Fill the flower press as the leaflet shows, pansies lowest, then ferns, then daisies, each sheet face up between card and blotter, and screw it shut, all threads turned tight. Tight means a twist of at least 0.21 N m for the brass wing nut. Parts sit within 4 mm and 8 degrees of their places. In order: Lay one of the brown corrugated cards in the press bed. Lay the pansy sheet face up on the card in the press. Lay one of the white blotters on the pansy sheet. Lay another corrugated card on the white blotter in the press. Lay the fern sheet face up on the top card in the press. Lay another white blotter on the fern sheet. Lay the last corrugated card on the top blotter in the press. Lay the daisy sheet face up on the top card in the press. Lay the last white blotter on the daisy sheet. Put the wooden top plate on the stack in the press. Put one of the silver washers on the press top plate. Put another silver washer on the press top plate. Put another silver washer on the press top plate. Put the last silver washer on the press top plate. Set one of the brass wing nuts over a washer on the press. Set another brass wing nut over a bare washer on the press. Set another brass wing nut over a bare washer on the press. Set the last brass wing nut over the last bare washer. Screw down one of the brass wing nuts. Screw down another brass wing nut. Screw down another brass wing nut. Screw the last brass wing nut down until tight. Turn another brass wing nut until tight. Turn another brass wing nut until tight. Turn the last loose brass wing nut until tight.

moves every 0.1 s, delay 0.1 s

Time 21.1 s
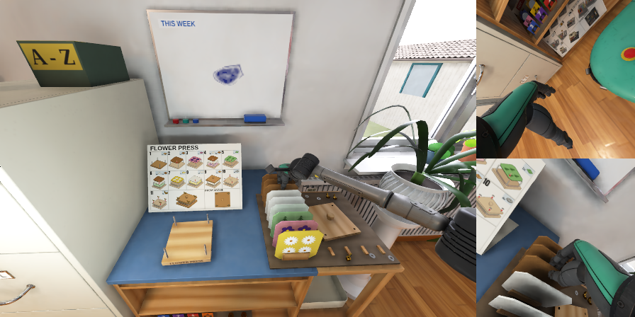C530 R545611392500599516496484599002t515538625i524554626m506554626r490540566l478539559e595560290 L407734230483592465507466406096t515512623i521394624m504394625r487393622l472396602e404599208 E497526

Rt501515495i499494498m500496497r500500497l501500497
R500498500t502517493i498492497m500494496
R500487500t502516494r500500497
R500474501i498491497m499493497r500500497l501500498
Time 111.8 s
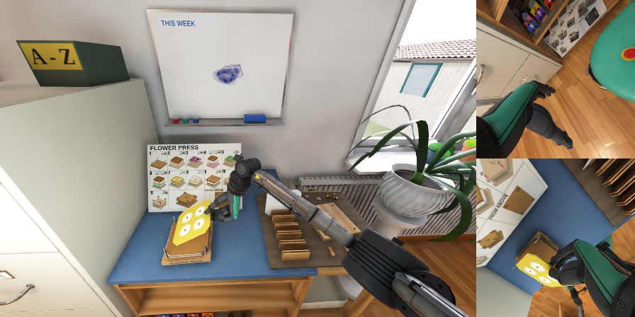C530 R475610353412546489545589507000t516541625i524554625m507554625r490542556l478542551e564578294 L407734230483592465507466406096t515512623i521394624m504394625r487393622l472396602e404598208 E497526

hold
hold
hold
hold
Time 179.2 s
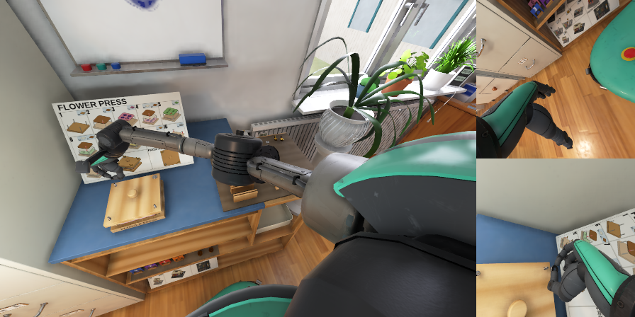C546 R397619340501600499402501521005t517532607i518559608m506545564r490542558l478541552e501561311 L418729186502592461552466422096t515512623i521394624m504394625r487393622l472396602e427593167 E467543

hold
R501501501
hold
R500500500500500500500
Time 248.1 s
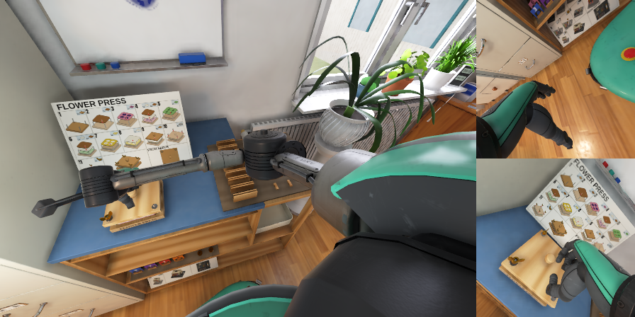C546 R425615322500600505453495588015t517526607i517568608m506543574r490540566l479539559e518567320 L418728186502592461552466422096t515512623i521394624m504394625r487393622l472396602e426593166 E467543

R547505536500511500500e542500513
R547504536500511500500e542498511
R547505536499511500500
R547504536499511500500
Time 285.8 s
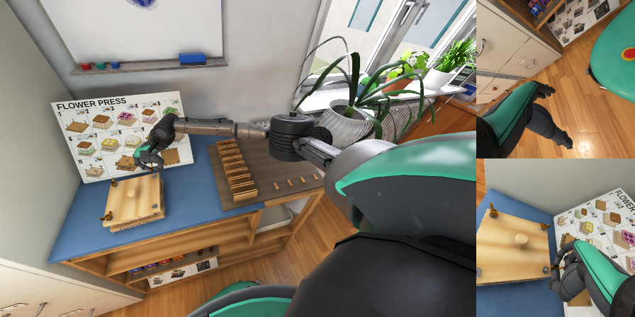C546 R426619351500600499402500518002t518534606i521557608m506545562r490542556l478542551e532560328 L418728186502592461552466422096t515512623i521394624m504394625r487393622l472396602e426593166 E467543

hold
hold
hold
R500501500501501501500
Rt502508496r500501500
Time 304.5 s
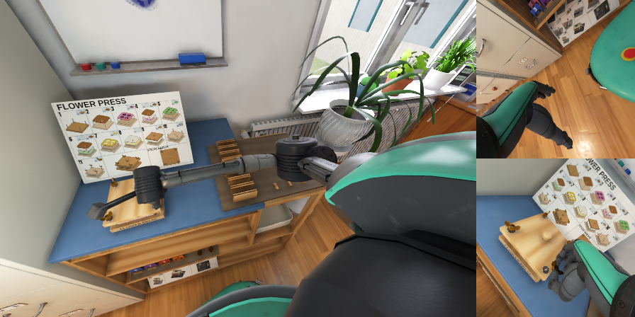C546 R439620320500600500440499580003t517534606i519557608m507545563r490542556l478542551e538572323 L418728186502592462552466422096t515512623i521394624m504394625r487393622l472396602e426593166 E467543

R499500499501500501500
R499500499502500501500
R499500499502500501500
R499500499502500502500
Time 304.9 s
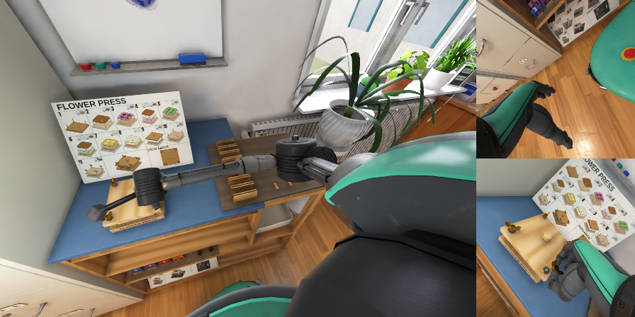C546 R438620320499600502440498580003t517534606i519557608m507545563r490542556l478542551e537573323 L418728186502592461552466422096t515512623i521394624m504394625r487393622l472396602e426593166 E467543

R499501499502500502500
R499501500
R499501499502500501500
R499500499502500502500
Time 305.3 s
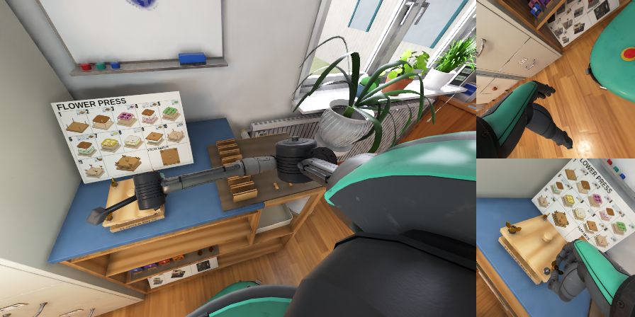C546 R438621320497600504440495580003t517534606i519557608m507545563r490542556l478542551e537573323 L418728186502592461552466422096t515512623i521394624m504394625r487393622l472396602e426593166 E467543

R499500499502500502500
R499501499502500501500
R499502499502500501500
R499503499
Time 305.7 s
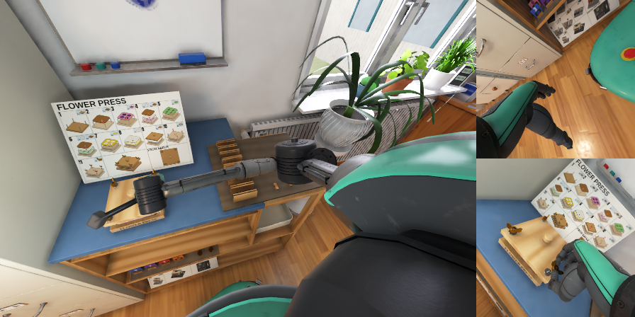C546 R437621320495600507440491579003t517534606i519557608m507545563r490542556l478542551e538574322 L418728186502592461552466422096t515512623i521394624m504394625r487393622l472396602e426593166 E467543

R500504500
R500504500
R500505500
R500505500
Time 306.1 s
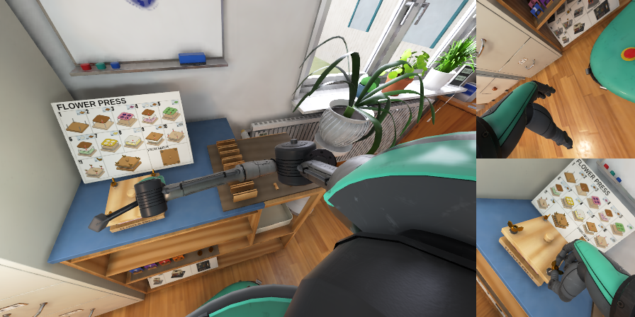C546 R437623320494600508440490579003t517534606i519557608m507545563r490542556l478542551e538574322 L418728186502592461552466422096t515512623i521394624m504394625r487393622l472396602e426593166 E467543

R500505500
R500505500
R500506500
R500507500t502508496i501490494r499501500
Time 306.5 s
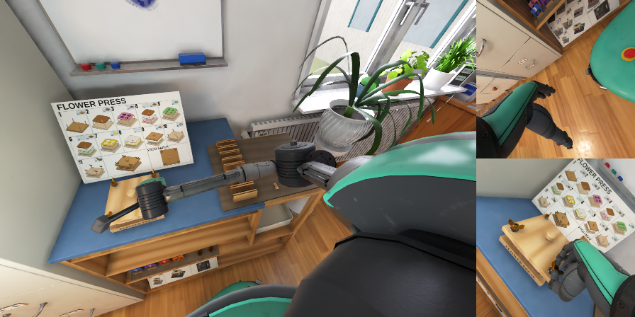C546 R437624320494599508440490579003t517534606i519557608m507545563r490542556l478542551e537575321 L418728186502592462552466422096t515512623i521394624m504394625r487393622l472396602e426593166 E467543

R499498500
R500494500
hold
hold
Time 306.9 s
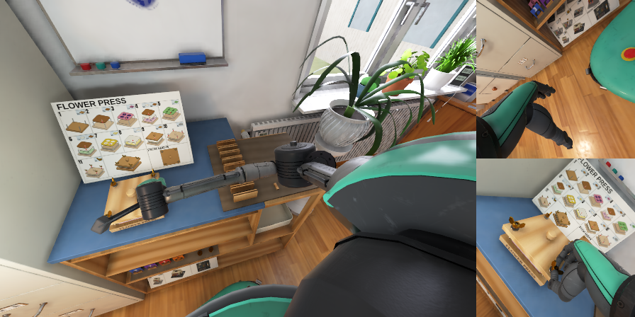C546 R437625319494600508440490579002t518534606i518557608m507545563r490543556l478542551e538575321 L418728186502592461552466422096t515512623i521394624m504394625r487393622l472396602e427593166 E467543

hold
hold
hold
hold
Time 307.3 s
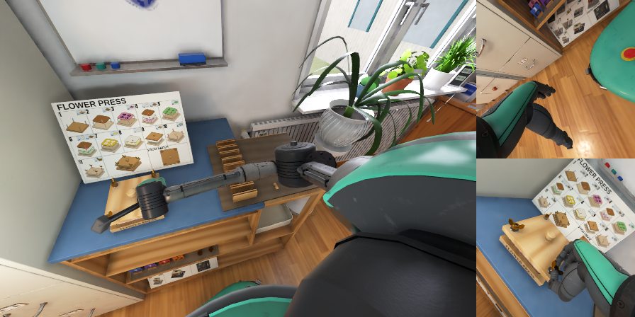C546 R437624320494599508440490579002t518534606i518557608m507545563r490543556l478542551e538575321 L418728186502592462552466422096t515512623i521394624m504394625r487393622l472396602e426593166 E467543

R501501501
R500501501
hold
R499500500
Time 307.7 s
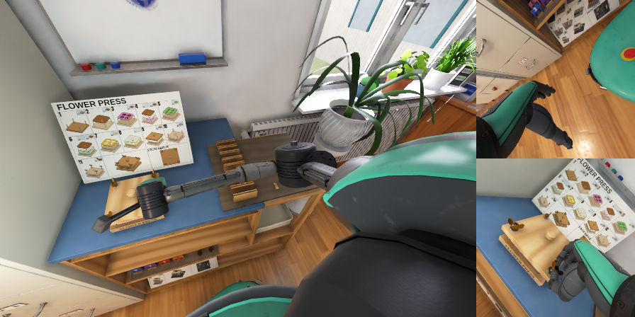C546 R437625320494600508440490579002t518534606i518557607m507545563r490543556l478542551e538575321 L418728186502592462552466422096t515512623i521394624m504394625r487393622l472396602e426593166 E467543

R499501499
hold
R500501499
R501501499
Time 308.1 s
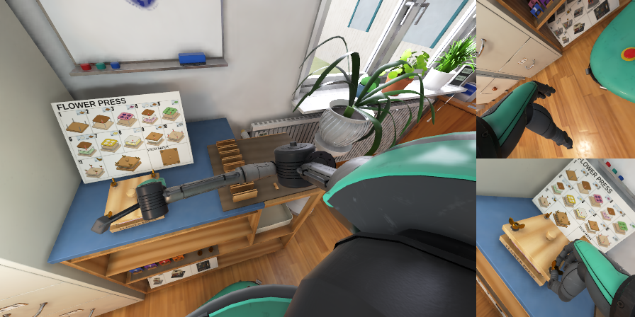C546 R437625320494600508440490579002t518534606i518557607m507545563r490543556l478542551e537576321 L418728186502592461552466422096t515512623i521394624m504394625r487393622l472396602e426593166 E467543

R501501500
hold
R500500501
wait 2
Rt501507497i502492495
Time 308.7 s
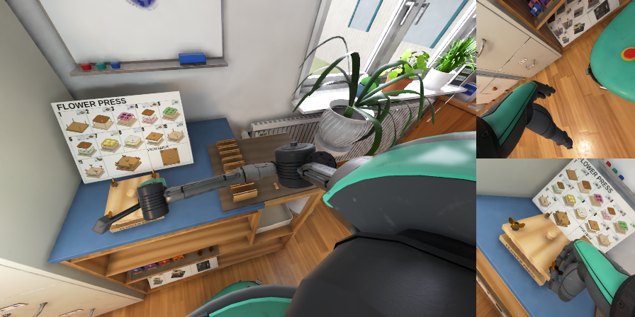C546 R437625320494600508440490579002t518534606i518557607m507545563r490543556l478542551e538576321 L418728186502592462552466422096t515512623i521394624m504394625r487393622l472396602e426593166 E467543

Rt500503499i501496498
Rt500499500i500500501
Ri499501500
Rt500498500i499502500
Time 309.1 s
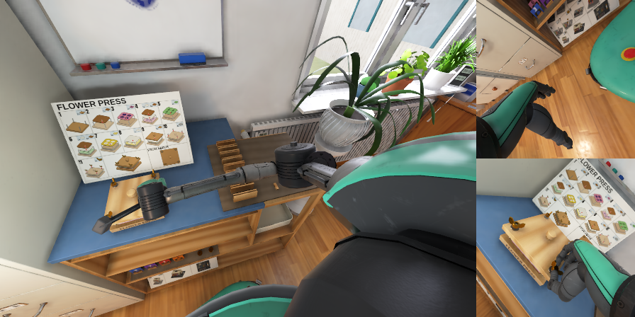C546 R437625320494600508440490579004t518533607i519558608m507545563r490543556l478542551e538576321 L418728186502592462552466422096t515512623i521394624m504394625r487393622l472396602e426593166 E467543

Rt500498500i500502499
Rt500496500i500504499
R500499500t499492499i499508499m500499505r500498503l500498504
Rt499494500i499507500m500500506r501497504l500499503
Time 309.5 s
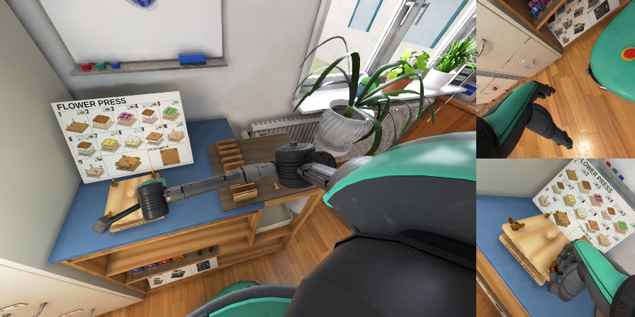C546 R437625320494600508440490579009t518529607i518561607m507545563r490543556l478542551e538576321 L418728186502592461552466422096t515512623i521394624m504394625r487393622l472396602e426593166 E467543

Rt499498500m500500506r500498506l501498506
Rm500500506l501499503
R500496500i500501500m500499505l500500502
R500490500t500501500r500500502l500500502
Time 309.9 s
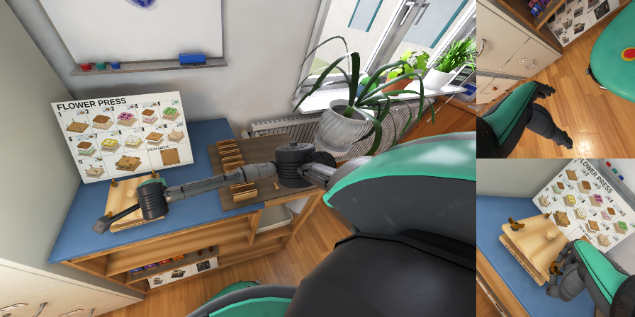C546 R437625320494600508440490579015t517526606i517567607m507544571r490540562l479539556e538576321 L418728186502592461552466422096t515512623i521394624m504394625r487393622l472396602e426593166 E467543

R501480500500499500500m500499502r500500502
R503471499500498500500r500500502
R511472497500493500500r500500502l501500502
R521481494500487499500
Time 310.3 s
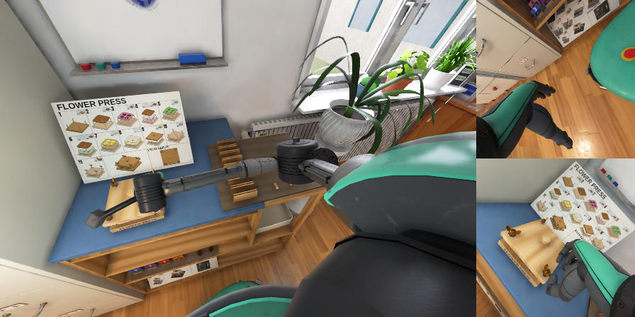C546 R438616319494599508438490578014t517526607i517568607m507543574r490540564l478539558e538574322 L418728186502592462552466422096t515512623i521394624m504394625r487393622l472396602e427593166 E467543

R528491492499482498500
R530497492499481498500e539485507
R530500492499481499500e540484505
R529501492500481499500
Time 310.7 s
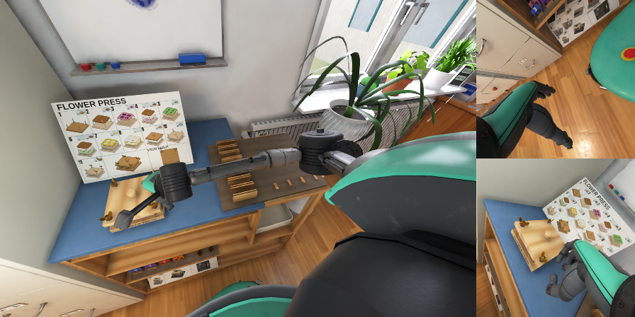C546 R449613316494600506421491561014t517526606i517568607m507543574r490540566l479539560e551569325 L418728186502592461552466422096t515512623i521394624m504394625r487393622l472396602e426593166 E467543

R529500491499480498500
R530500491499481498500
R530500492499481498500
R529501492499482498500
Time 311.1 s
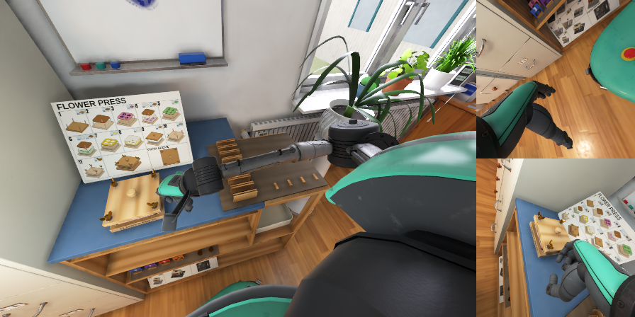C546 R461613312494600505408493538014t517526606i517568607m507543574r490540566l479539560e567562326 L418728186502592461552466422096t515512623i521394624m504394625r487393622l472396602e426593166 E467543

R523500494499485499500
R516500495499489500500
R508500497500494500500
R503500499
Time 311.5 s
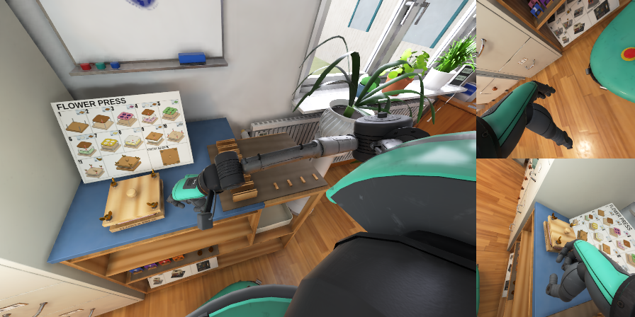C546 R470613310495600503402494519014t517526606i517568607m507543574r490540566l479539560e578556323 L418728186502592461552466422096t515512623i521394624m504394625r487393622l472396602e426593166 E467543

hold
hold
B501501500
B504509503
B510521508
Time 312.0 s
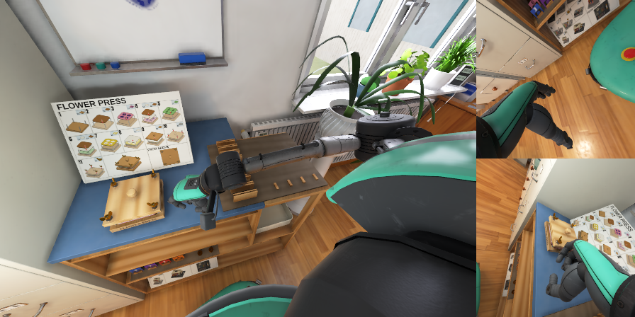C546 R470613310495600503402494518014t517526606i517568607m507543574r490540566l479539560e579556323 L417728186502592462552466422096t515512623i521394624m504394625r487393622l472396602e426593166 E467543

B517534513
B522544516
B525553519
B527558521
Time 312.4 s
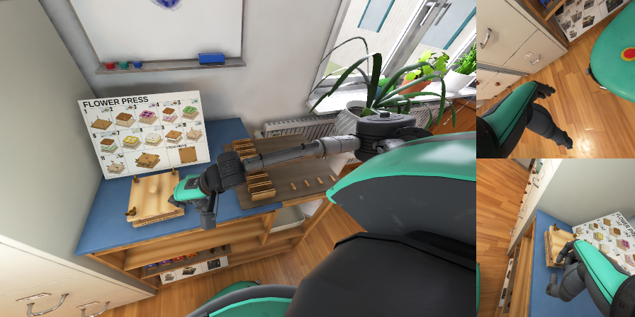C546 R470613310495600503402494518014t517526606i517568607m507543574r490540566l479539560e583556322 L418728186502592461552466422096t515512623i521394624m504394625r487393622l472396602e429593167 E467543

B528558522
B527555521
B524549518
B519540514
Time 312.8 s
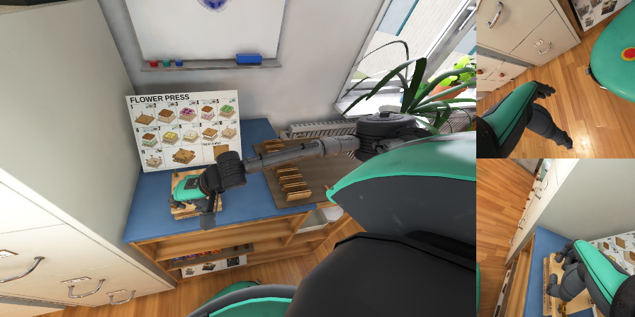C546 R470613310495600503402495518014t517526606i517568607m507543574r490540566l479539560e583556323 L418728186503592462552466422096t515512623i521394624m504394625r487393622l472396602e429593167 E467543

B513527510
B507514506
hold
hold
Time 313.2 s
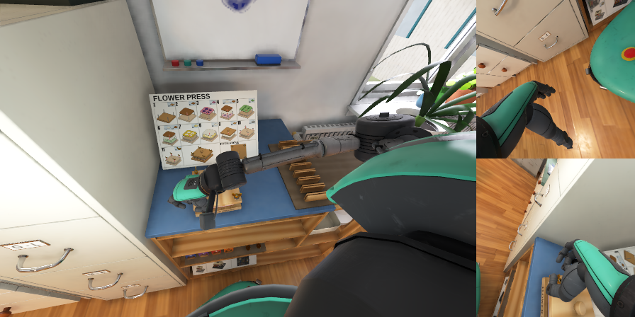C546 R470613310495600503402495518014t517526606i517568607m507543574r490540566l479539560e580556323 L419728186503592462552466422096t515512623i521394624m504394625r487393622l472396602e428593166 E467543

hold
hold
hold
hold
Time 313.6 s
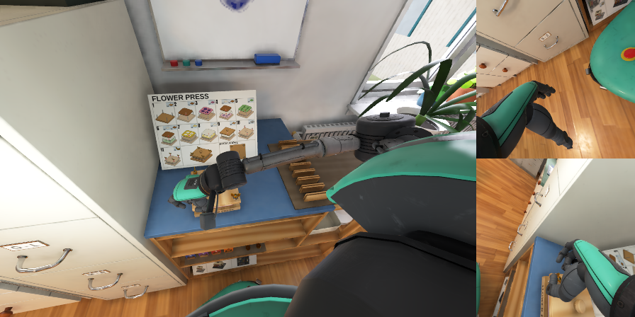C546 R470613310495600503402494518014t517526606i517568607m507543574r490540566l479539560e579556323 L418728186502592461552466422096t515512623i521394624m504394625r487393622l472396602e426593166 E467543

hold
R501500501500496500500t500502500i500499500
R500500502500490500500
R500501504500485499500t500503499i500497499m500500499r500500499l500500499
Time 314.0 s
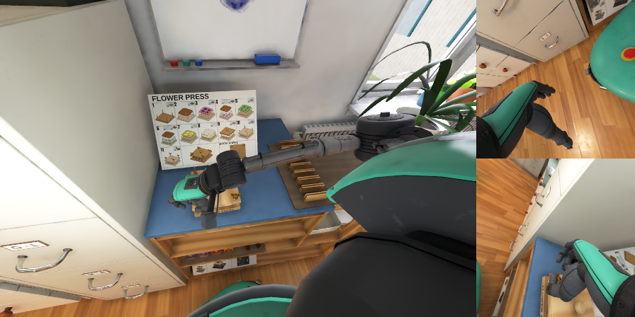C546 R470613310495600503401494515013t517527607i517567607m507543574r490540566l479539560e579556323 L418728186502592461552466422096t515512623i521394624m504394625r487393622l472396602e426593166 E467543

R500501504500482499500t500501500i500498500m499500500r500500501l500499500
R500501505500481500500r500500501l500499500
R500501504500480500500t500504499i500496499m500500498r500500499l500500499
R500501504500480499500t500502500i500498500m500500501r501500500l500501500
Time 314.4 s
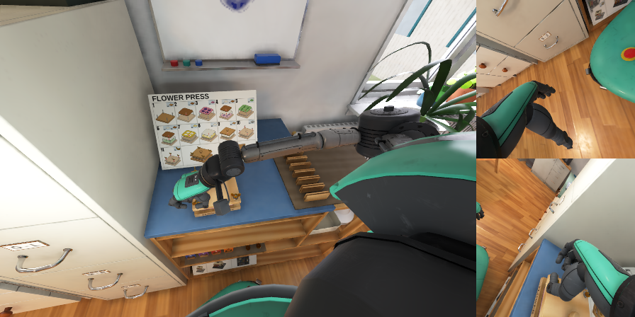C546 R470614312495600502401495490011t517529606i517565607m506543574r490540566l479538560e579553324 L418728186502592461552466422096t515512623i521394624m504394625r487393622l472396602e426593166 E467543

R500500504500480499500t500502499i500497499m500501500r500500499l500501500
R500501505500480499500t500500501i500500501m500500502r500500501
R500501505500480499500t500501500i500498500m500501500
R500501504500480499500t501505498i501495498m500500498r500500498l501500498
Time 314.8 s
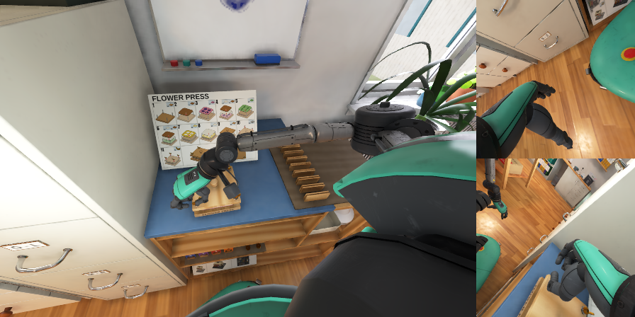C546 R470614313496600502407497463007t517531606i518563607m506543574r490540566l478539559e577552325 L418728186502592461552466422096t515512623i521394624m504394625r487393622l472396602e426593166 E467543

R501501504500480500500t500499500i500500501m500500501r500500501l501500500
R500501504500480500500t500498501i500501501m500500501r500500501
R500502504500480499500r500500501
R500501504500480499500
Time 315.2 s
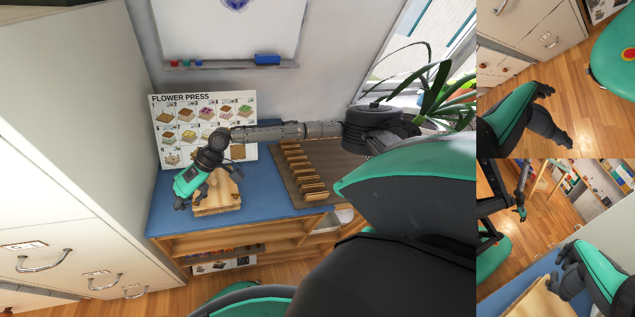C546 R470615315496600501421497438007t517531606i518562608m506543574r490540566l479539559e572553327 L418728186502592461552466422096t515512623i521394624m504394625r487393622l472396602e426593166 E467543

R500501505500480499500e483501505
R500501505500480499500e482500505
R500501504500480499500
R500501504500480499500
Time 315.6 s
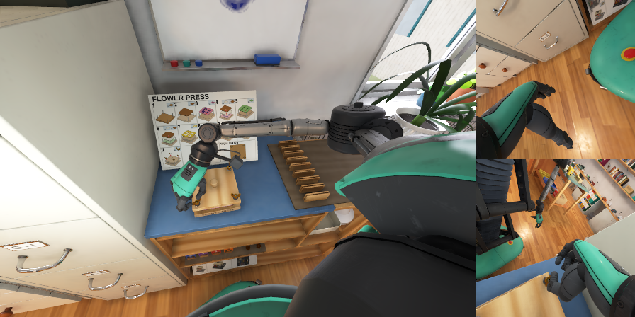C546 R470616317497600500442498419007t517531607i518562608m506543574r490540566l479539559e565554329 L418728186502592462552466422096t515512623i521394624m504394625r487393622l472396602e426593166 E467543

R500501504500481499500
R500501504501481499500
R500501504501480499500
R500501504500480499500
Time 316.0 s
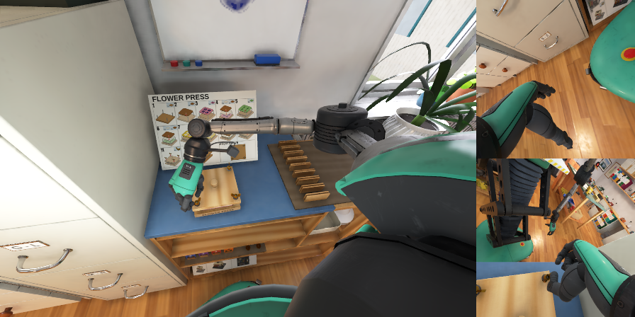C546 R470616319498600500466499406007t517531607i518562608m506543574r490540566l479539559e558555330 L418728186502592461552466422096t515512623i521394624m504394625r487393622l472396602e426593166 E467543

R500501504500481499500
R500501504500481499500
R500502504501481499500e480497502
R500506504501484499500
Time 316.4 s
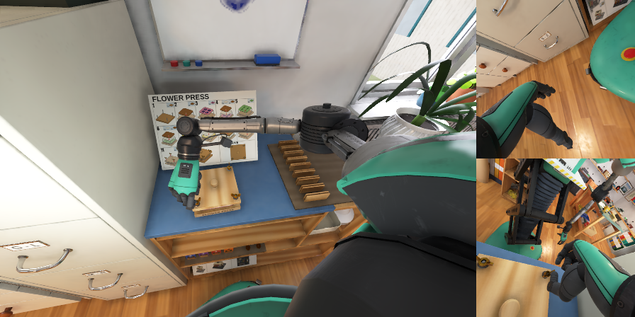C546 R470617320499600499493499400007t517531607i518562608m506543574r490540566l479539559e550556331 L418728186502592461552466422096t515512623i521394624m504394625r487393622l472396602e426593166 E467543

R500509503500488499500
R500507501500493499500
R500503500
hold
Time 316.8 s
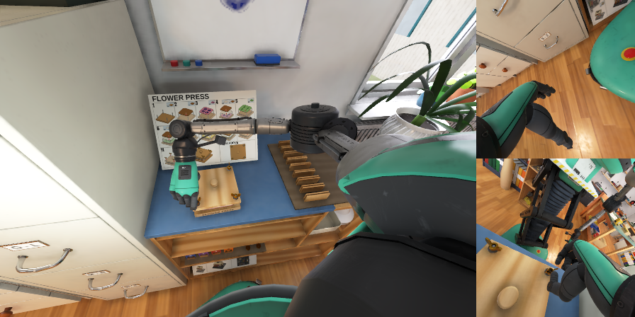C546 R470619321500600500508500400007t517531607i518562608m506543574r490540566l479539559e544556331 L418728186502592461552466422096t515512623i521394624m504394625r487393622l472396602e426593166 E467543

hold
hold
R499510500500508500500
R499518501500519500500
R500516501500536500500
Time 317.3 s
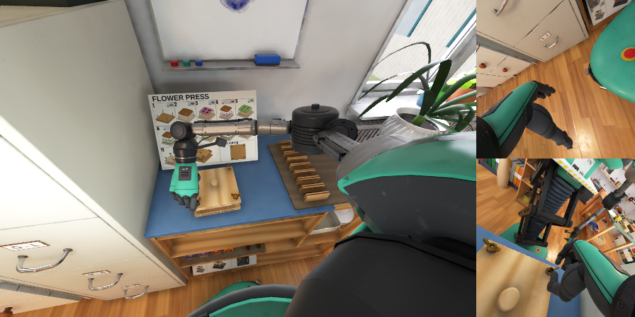C546 R470622321500600500501500400007t517531607i518562608m506543574r490540566l479539559e545557331 L418728186502592462552466422096t515512623i521394624m504394625r487393622l472396602e427593166 E467543

R500506501501549501500e544500497
R501500501501557501500e553494495
R501499501501558501500
R501499501500554501500t501501500
